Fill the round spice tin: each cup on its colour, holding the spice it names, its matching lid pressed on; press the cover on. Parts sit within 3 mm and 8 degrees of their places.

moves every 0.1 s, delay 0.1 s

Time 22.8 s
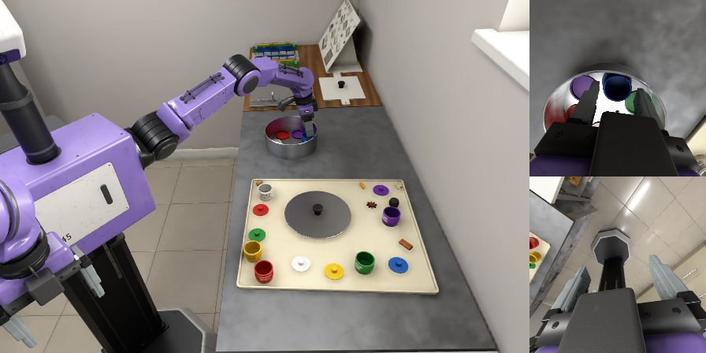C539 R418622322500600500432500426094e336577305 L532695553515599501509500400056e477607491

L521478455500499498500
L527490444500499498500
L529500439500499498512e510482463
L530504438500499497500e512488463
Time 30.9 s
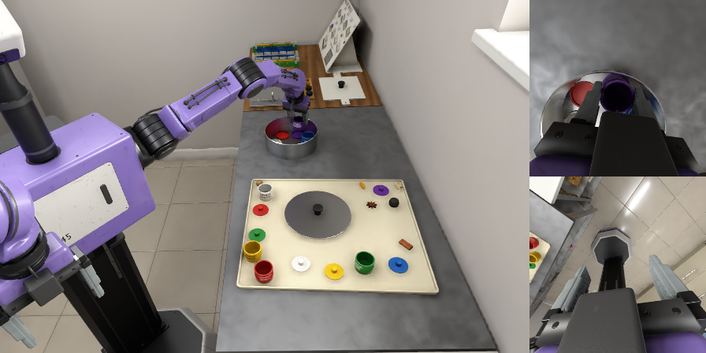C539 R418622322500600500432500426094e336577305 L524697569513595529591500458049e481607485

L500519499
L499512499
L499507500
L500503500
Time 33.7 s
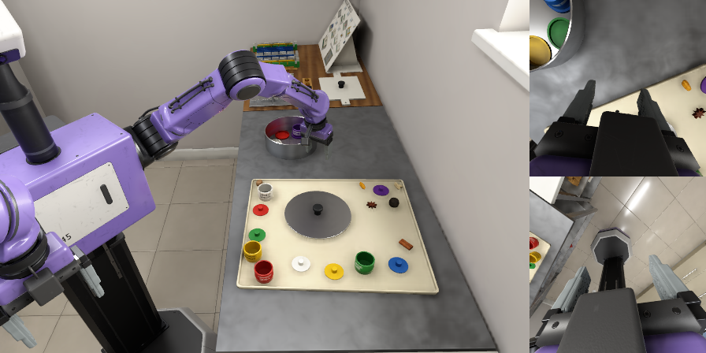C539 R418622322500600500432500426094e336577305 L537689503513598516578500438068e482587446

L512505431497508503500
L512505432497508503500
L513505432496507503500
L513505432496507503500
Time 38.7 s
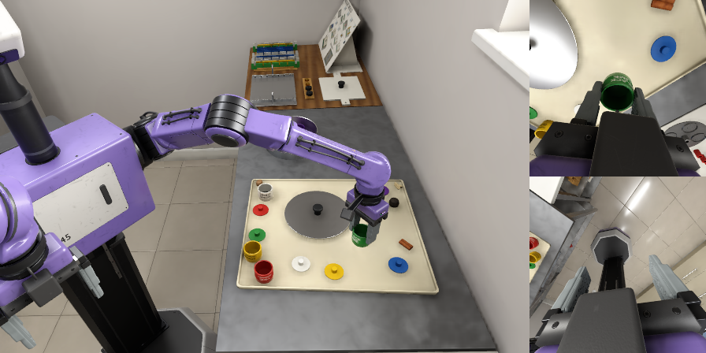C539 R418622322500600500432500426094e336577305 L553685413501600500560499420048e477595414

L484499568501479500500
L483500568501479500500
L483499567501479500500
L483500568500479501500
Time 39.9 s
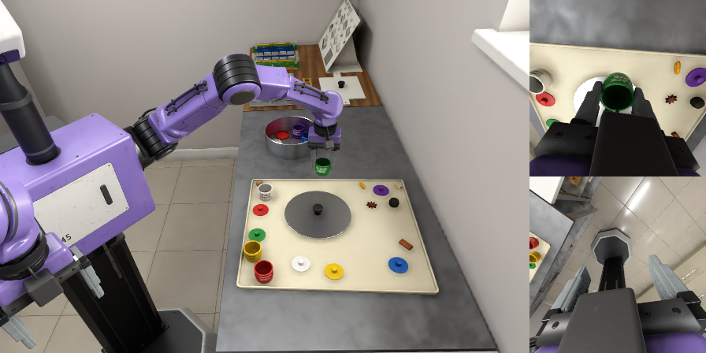C539 R418622322500600500432500426094e336578305 L536684486500600500599500484048e481586440

L483500567501480500500
L483499567501480500500
L484499567501479500500
L484500566501480500500
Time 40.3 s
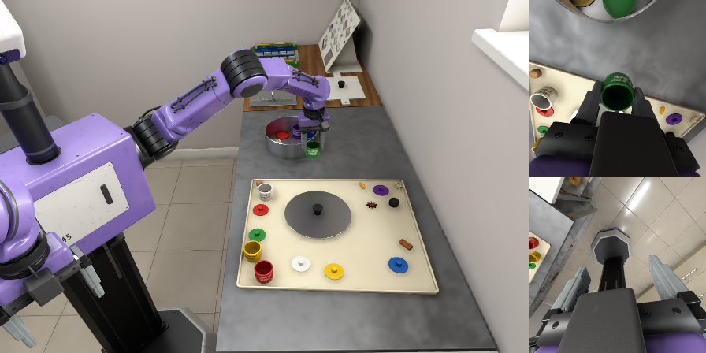C539 R418622322500600500432500426094e336578305 L530684510500600500599500510048e483589453

L485501561501481500500
L487501552500484500500
L491500538500488499500
L494499524501493499500
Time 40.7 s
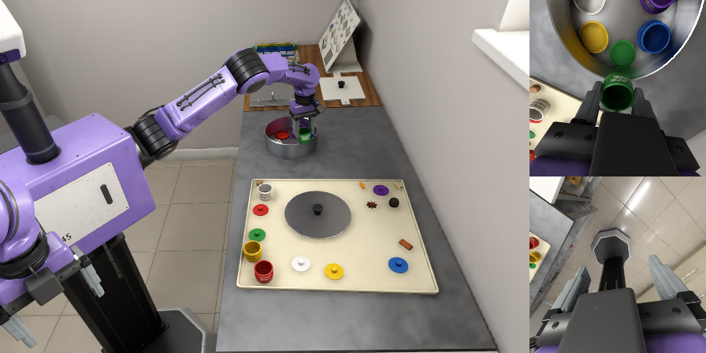C539 R418622323500600500432500426094e336578305 L525685532499600500594501533048e484594468

L497499512501496500500
hold
hold
hold
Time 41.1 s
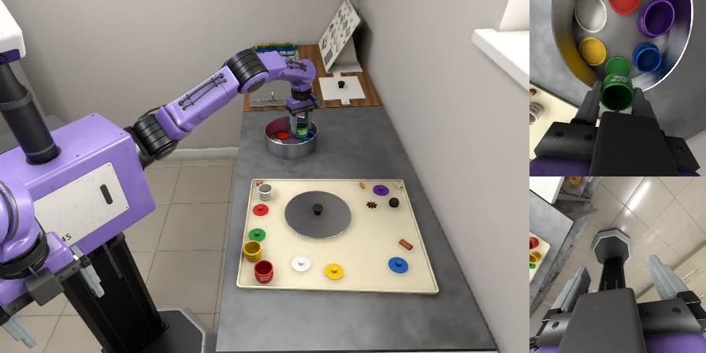C539 R418622322500600500432500426094e336578305 L523684538500600500592500540048e483596472

hold
L500512500
L500524500
L500537500e506519506
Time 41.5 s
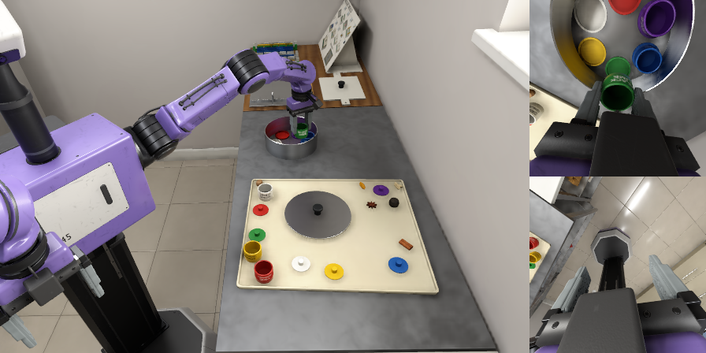C539 R418622322500600500432500426094e336577305 L523687538499600500592501540048e484597472

L500542500500500499500e507522507
L500539500
L500530500
L500519500
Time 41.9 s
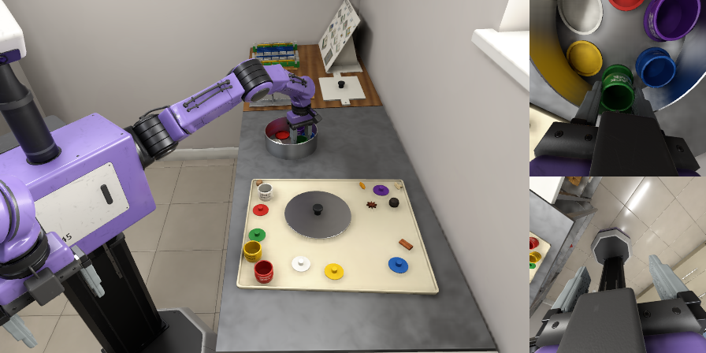C539 R418622323500600500432500426094e336578305 L524701538500600500592500540048e486604475

L499512500
L499507500
hold
hold
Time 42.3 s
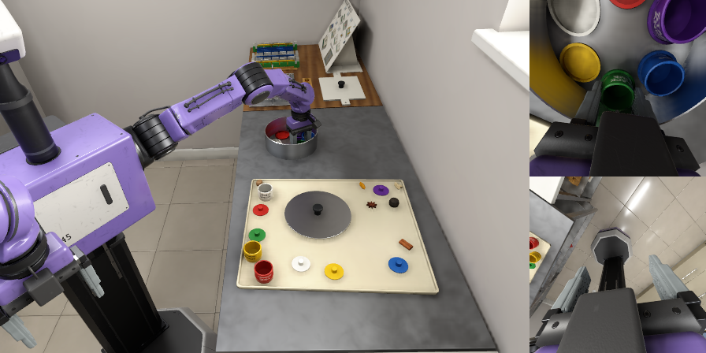C539 R418622322500600500432500426094e336578305 L523705538500600500592500540048e486607476

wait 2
L500500500500500500510
L500500500500500500507
hold
L500500500
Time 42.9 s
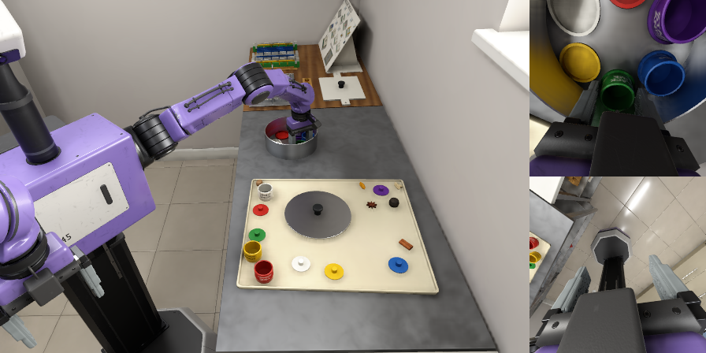C539 R418622322500600500432500426094e336578305 L523705538500600500592500540055e486607476

L500494500
L500485500
L500473499
L499463499
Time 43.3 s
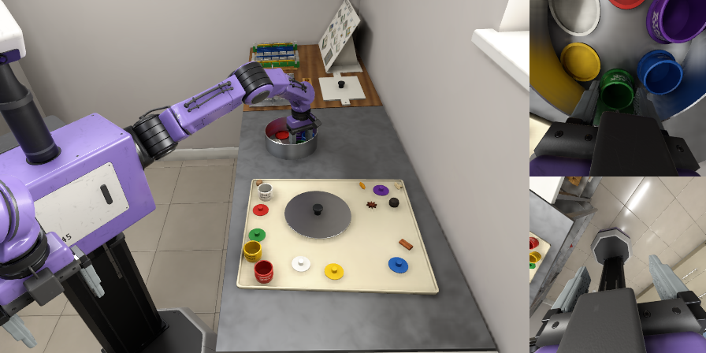C539 R418622322500600500432500426094e336577305 L524703538500600500592500540055e486606476

L496460491500504500500
L487466477500510500500
L479478463500516500500
L474491454500520501500
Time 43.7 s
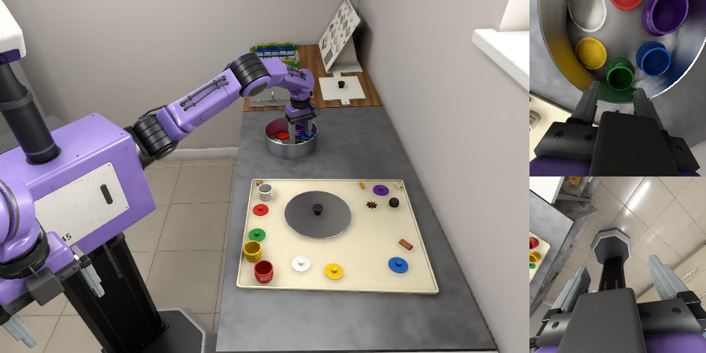C539 R418622323500600500432500426094e336577305 L522690535501600500593499536055e484597470

L471501449500522501513e491472461
L471506448500523501500e490476463
L471508447499523501500e488477466
L471509448499523501500e485478470
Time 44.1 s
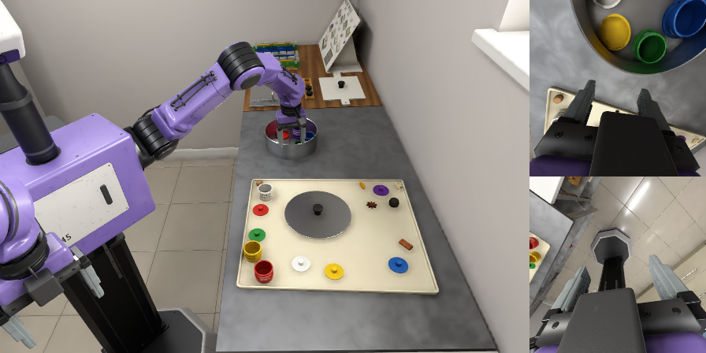C539 R418622322500600500432500426094e336578305 L513689518501600501599499511068e481586457

L470510447499523501500e483479472
L470510447500523501500
L470510447500523501500
L471510448500523501500
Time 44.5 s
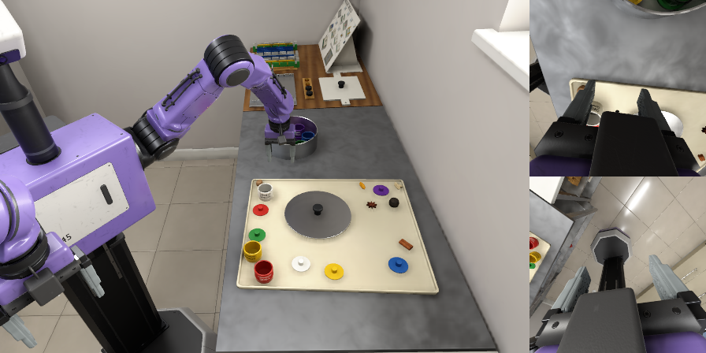C539 R418622322500600500432500426094e336578305 L502692500500600500598500483068e475578446

L473510452499521501500
L477508458499518500500
L482506468499514500500
L487504479500510500500
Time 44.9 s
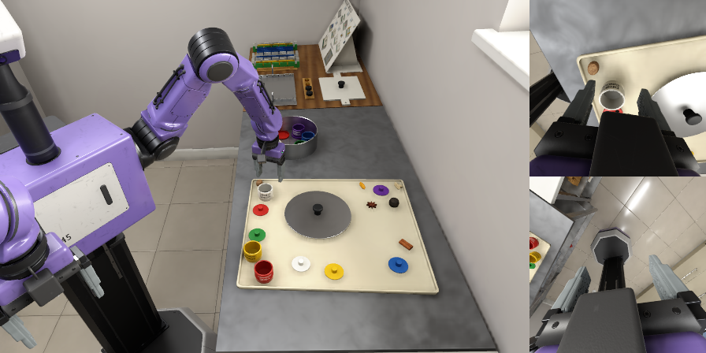C539 R418622322500600500432500426094e336578305 L493695482500600500591500458068e468572440

L493503488
hold
hold
L500500500
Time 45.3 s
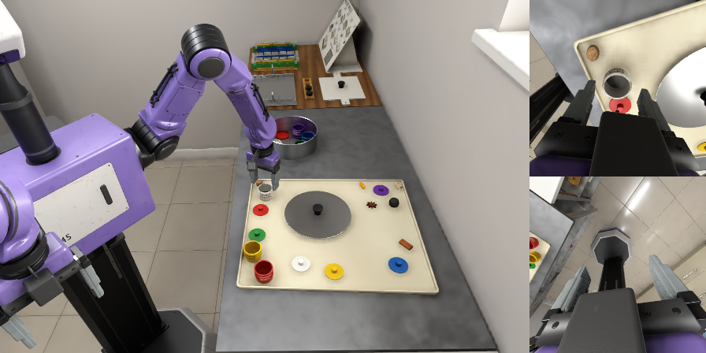C539 R418622322500600500432500426094e336578305 L490697476500600500586500450068e466570439

hold
hold
L499510500
L499519500e514509512
L500522500
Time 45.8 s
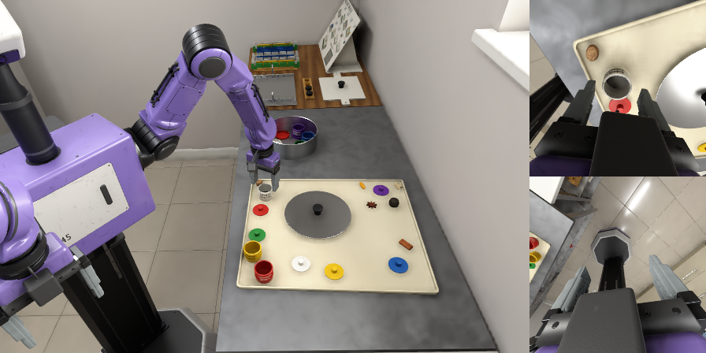C539 R418622322500600500432500426094e336578305 L489698476500600500587500450068e466570440

L501516501
L500510501
L499505500500501500460
L499502499500501500460
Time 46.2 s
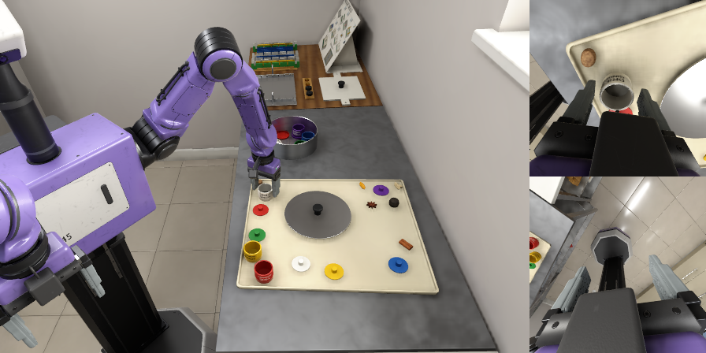C539 R418622322500600500432500426094e336577305 L490704477500600500587500450068e471573444

L500501499500500500460
L500501500500500500490
L500501500500500500490
L500501500500500500490
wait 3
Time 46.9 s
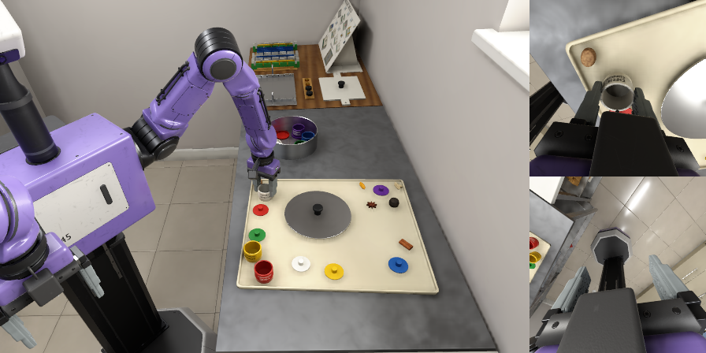C539 R418622322500600500432500426094e336577305 L489704476500600500586500449049e471574445

hold
L500485500
L501469502
L501453510500503500500
L501449521500508500500
L503459539500514500500
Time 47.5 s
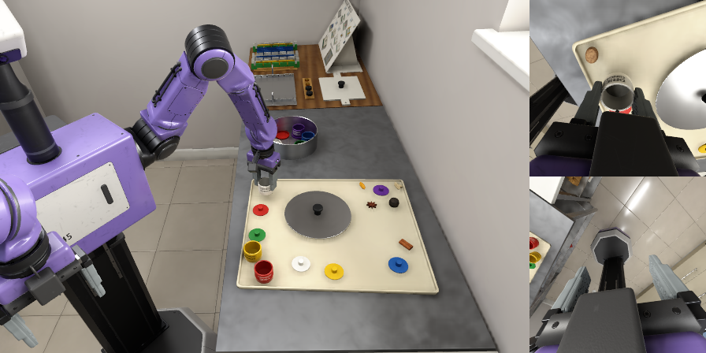C539 R418622323500600500432500426094e336577305 L490696478500600500586500449049e465570439

L506475555500519501500
L508490565500522501500e512505540
L508497568500523501500e515509546
L508500568501524500500e514512547
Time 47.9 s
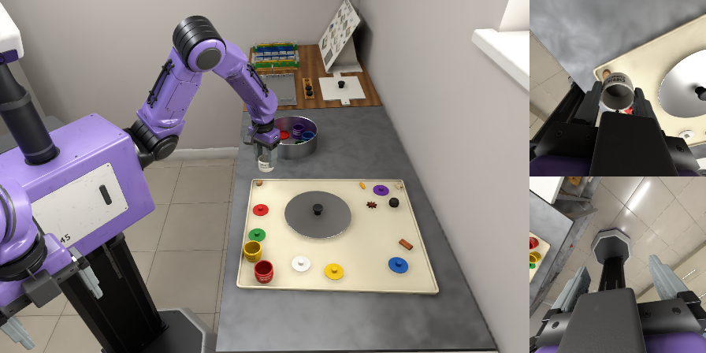C539 R418622322500600500432500426094e336578305 L491684494500600499573499432049e463567445

L506499567501524500500e516517543
L506499567501524500500e518522538
L507500567501524500500e519526536
L508501568501524500500e518530536
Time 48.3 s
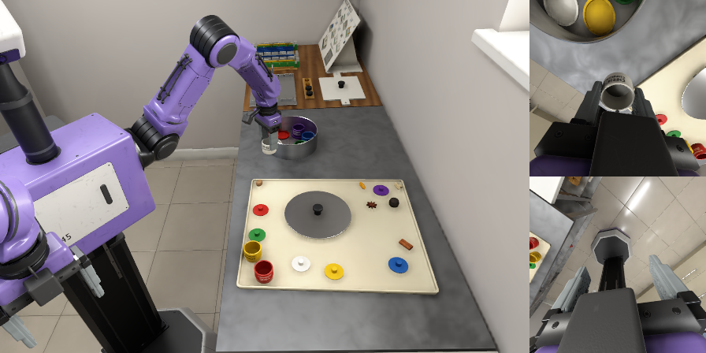C539 R418622322500600500432500426094e336577305 L494684517500600499551499414049e469573461

L508501567501523499500e513530538
L506500563501522499500e511531535
L505500555501520499500e507529533
L504500541501515500500e505524524
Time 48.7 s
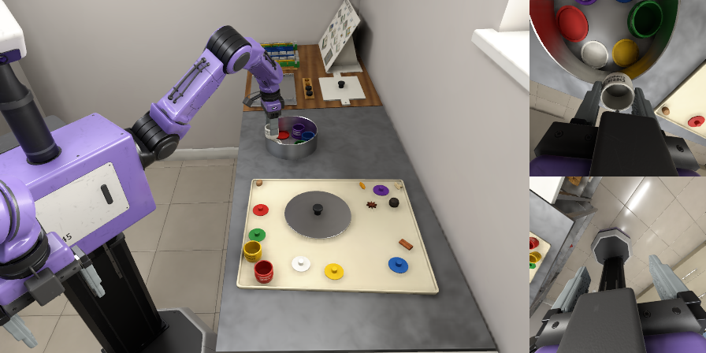C539 R418622323500600500432500426094e336578305 L497685541500600499524499403049e474583475

L503500527501510500500e503517516
L502500514e502509507
Le501504502
hold
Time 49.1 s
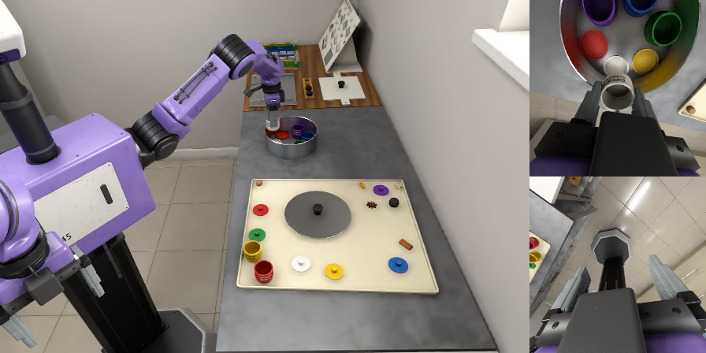C539 R418622323500600500432500426094e336577305 L498685552500600499510499400049e475590482

hold
hold
L500511501
L500524501
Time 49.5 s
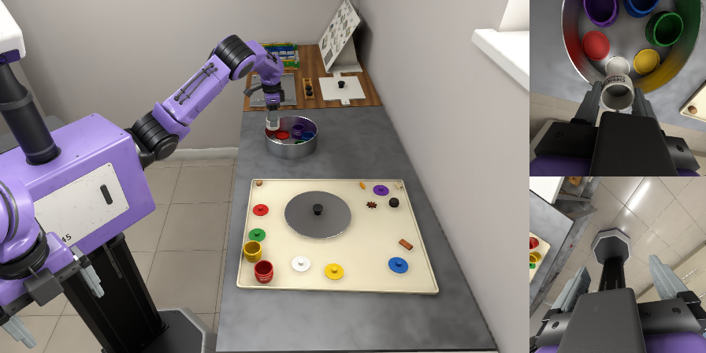C539 R418622322500600500432500426094e336578305 L498685553500600500510500400049e475591482

L500537501
L500543500
L500538500
L500530500
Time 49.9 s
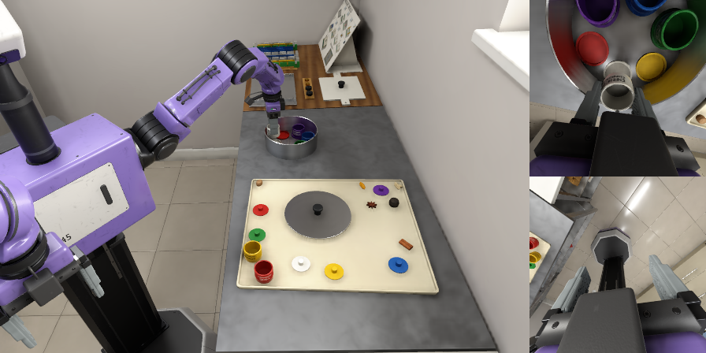C539 R418622322500600500432500426094e336578305 L498695553499600500510500400049e476596485

L500519500
L500513499
hold
hold
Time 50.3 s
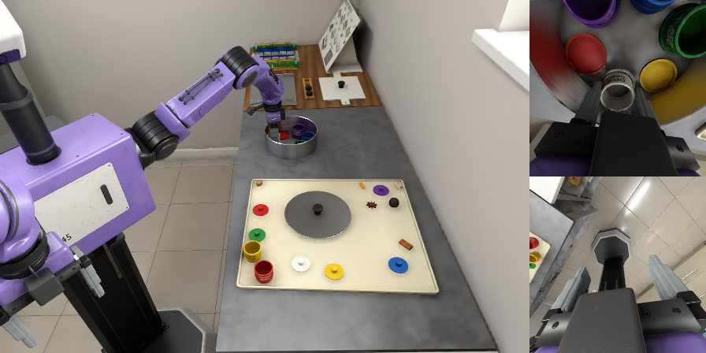C539 R418622322500600500432500426094e336578305 L498704553500600500510500400049e477601488

L500500500
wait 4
L499500500
hold
hold
hold
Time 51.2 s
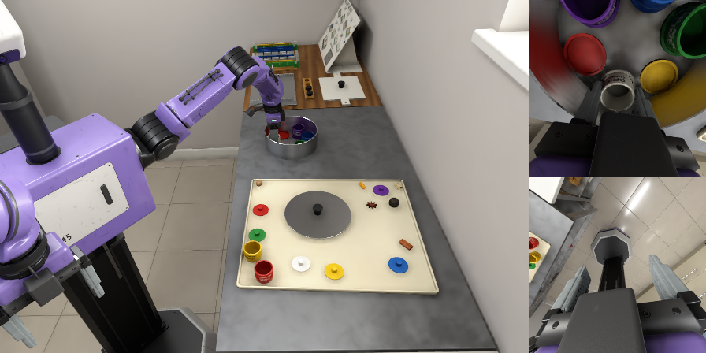C539 R418622322500600500432500426094e336578305 L498705553500600500510500400049e477601488

L500500499500500500510
L500500499500500500507
hold
hold
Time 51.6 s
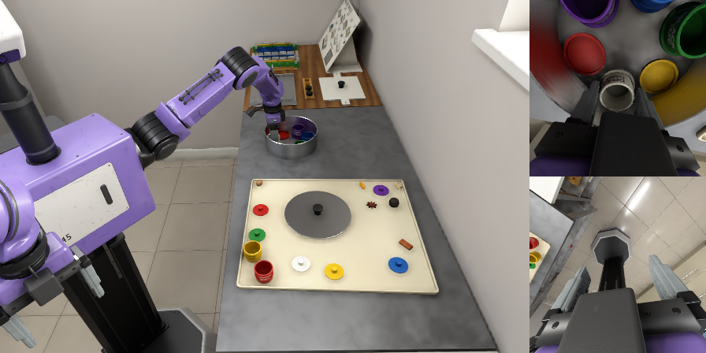C539 R418622322500600500432500426094e336578305 L498705553500600500510500400056e477601488

L499498500
L499490500
L500479500
L500467500
L500460497
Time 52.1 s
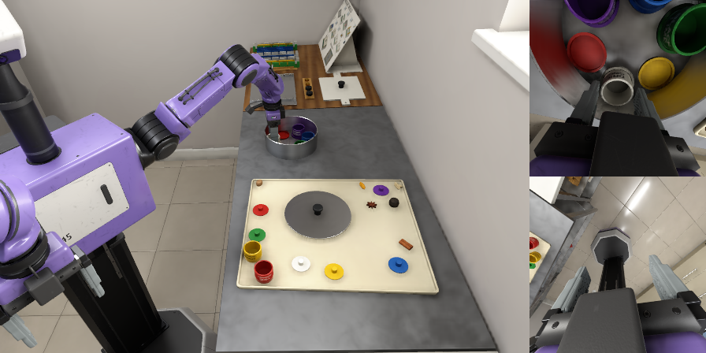C539 R418622323500600500432500426094e336578305 L498701553500600500510500400056e477599487

L502462480
L503470461500498500500e501469463
L505482444e503470454
L506493435500497500512
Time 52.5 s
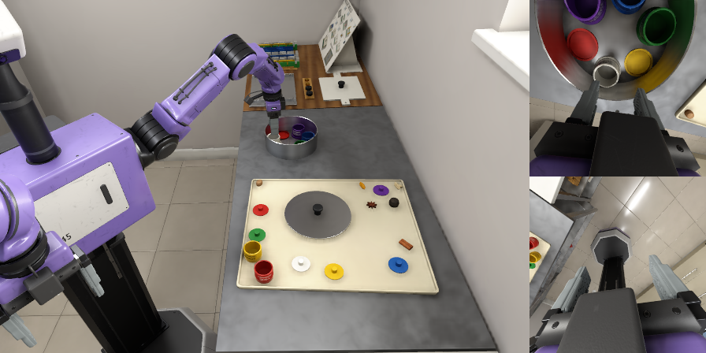C539 R418622323500600500432500426094e336578305 L499688545500600500511500401056e476589479

L506499430499497500500
L505502430499497501500
L505502430499497501500
L505502430499497501500e494486451
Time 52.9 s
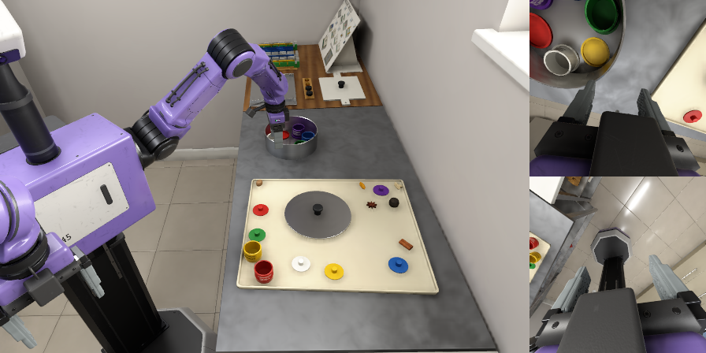C539 R418622322500600500432500426094e336577305 L501687521500600501514501401068e476580462

L505502430499497500500e492489451
L506502430499497500500e489491452
L506502430499497500500
L506502430499497500500
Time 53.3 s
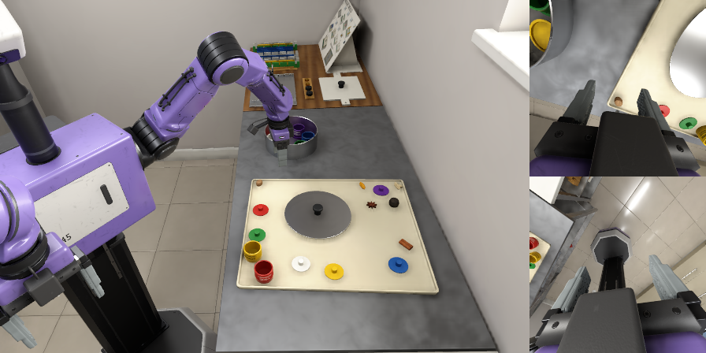C539 R418622322500600500432500426094e336577305 L503688496500600500518500402068e473576444

L504502430500497501500
L503502430500497501500
L501503430499497500500e478499457
L499504430499497500500
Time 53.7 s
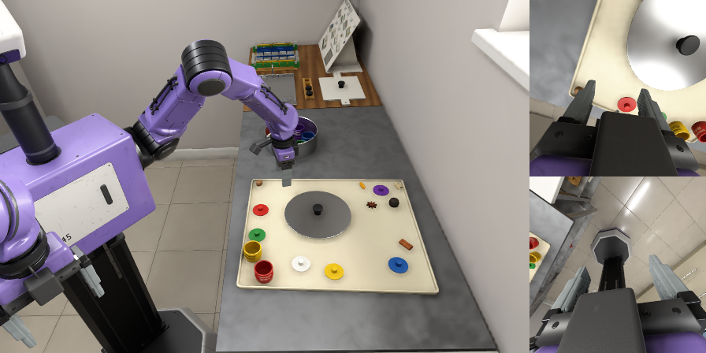C539 R418622322500600500432500426094e336578305 L505688471500600501522501402068e467574428

L496505430499497500500
L493506430499497500500
L490506430499497500500
L487507431499497500500e472498478
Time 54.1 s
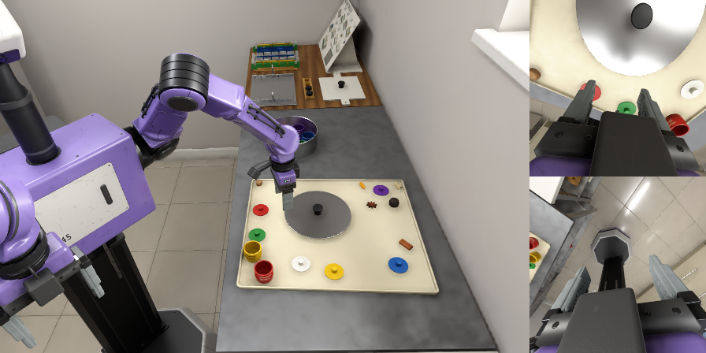C539 R418622322500600500432500426094e336577305 L503690447500600501526501403068e457574414

L484508432499496501500e475494489
L482508433e479491498
L480509434499497500500e482492501
L478509435499497500500e486493501
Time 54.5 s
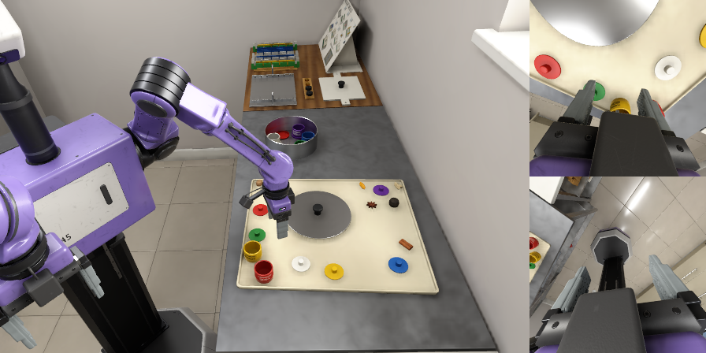C539 R418622322500600500432500426094e336577305 L498693423500600501529501404068e448573407

L477509439499497500500e490495501
L478508446e494496501
L483506459498498500500e499497502
L488504472e502498503
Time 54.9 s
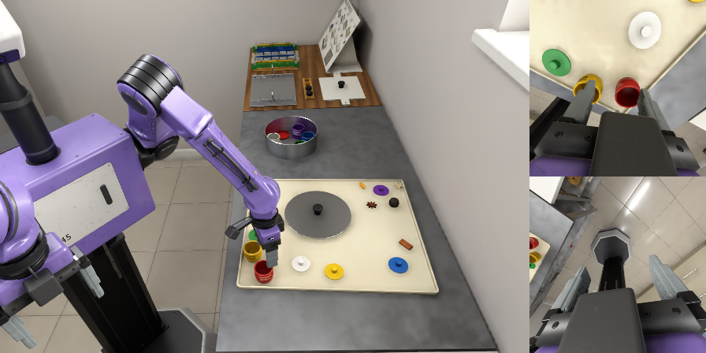C539 R418622322500600500432500426094e336578305 L490696403500600501532501405068e443572407

L494502485e503498504
Le502499503
hold
L500500499500500500500
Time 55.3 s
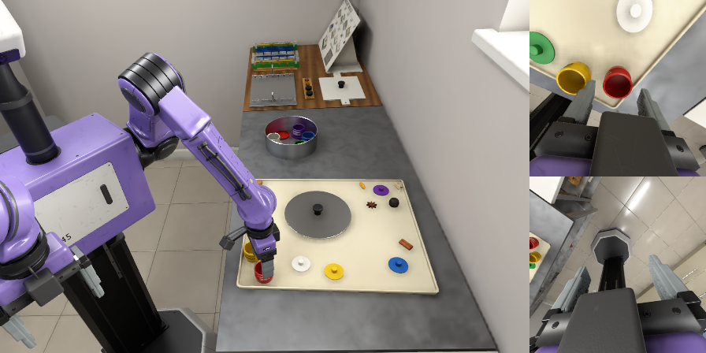C539 R418622322500600500432500426094e336577305 L488697398500600500534500406068e443571408

hold
hold
L500510500
L500519500
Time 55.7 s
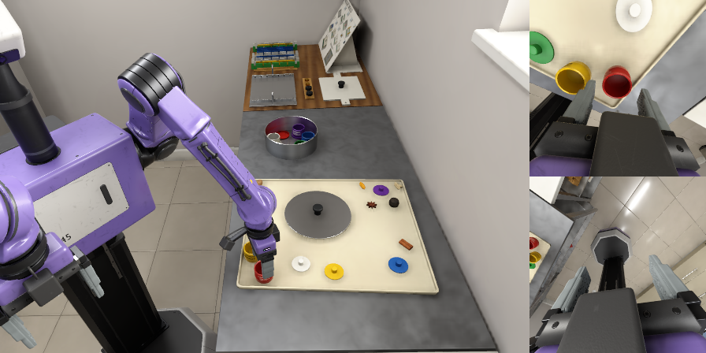C539 R418622322500600500432500426094e336577305 L488697397500600500534500406068e443571407

L500522500
L500517500
L500510500
L500505500500500500460
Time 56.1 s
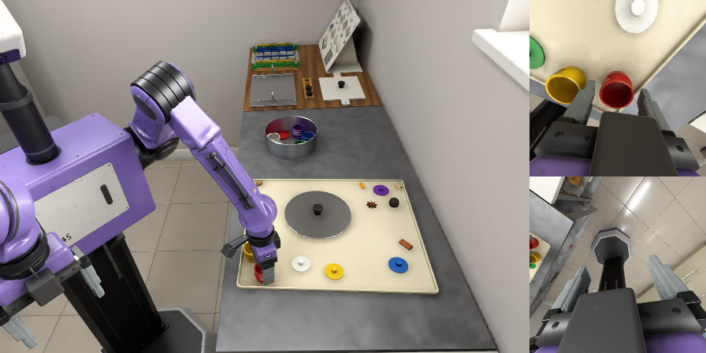C539 R418622322500600500432500426094e336577305 L488704397500600500534500406068e448575406

L499502500500500500460
L500501500500500500460
hold
hold
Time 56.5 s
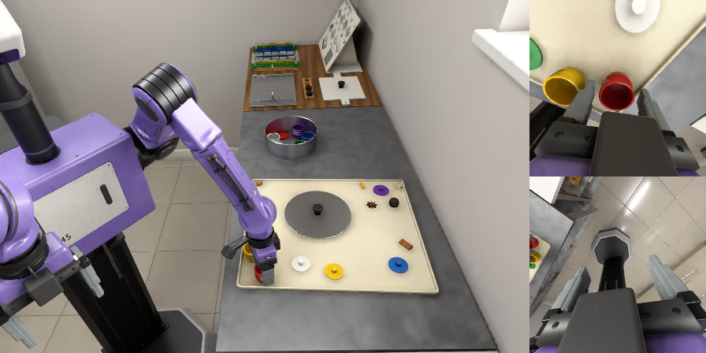C539 R418622322500600500432500426094e336577305 L488705397500600500534500406068e449576406

hold
L500500500500500500460
L500500500500500500490
L500500500500500500490
L500500500500500500490
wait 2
L500485500
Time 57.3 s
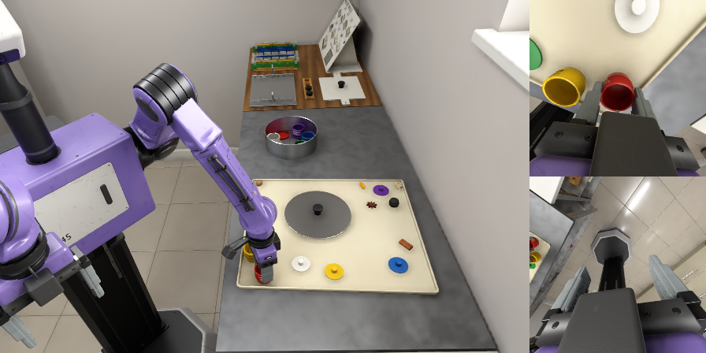C539 R418622322500600500432500426094e336577305 L488705397500600500534500406048e449576405

L500469502e481481513
L503454509500497500500e475473523
L506450521500494500500
L513460537500489500500
